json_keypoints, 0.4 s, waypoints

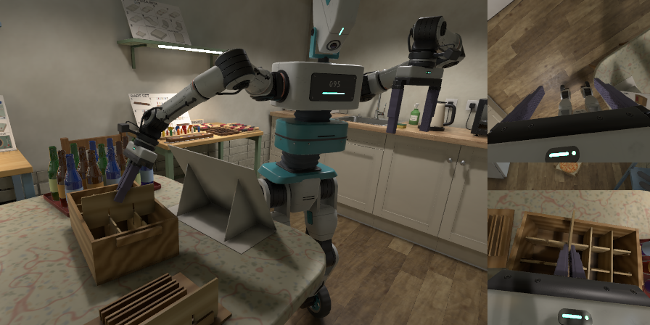R 126 -741 893, 14 -49 -86, -96 -26 0, 4. L 439 37 1129, 0 0 -100, 0 -100 0, 128. Base. Camera 994 -726 1250, -87 39 -28, 40 92 4
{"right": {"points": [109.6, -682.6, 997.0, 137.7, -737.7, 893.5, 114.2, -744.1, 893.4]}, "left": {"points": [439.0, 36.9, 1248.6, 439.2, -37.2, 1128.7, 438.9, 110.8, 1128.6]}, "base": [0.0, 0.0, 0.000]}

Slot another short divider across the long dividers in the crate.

{"right": {"points": [109.1, -682.3, 940.9, 135.1, -738.0, 837.4, 115.7, -743.3, 837.3]}, "left": {"points": [439.0, 36.9, 1248.7, 439.2, -37.2, 1128.7, 439.0, 110.8, 1128.6]}, "base": [-0.2, 0.0, 0.000]}
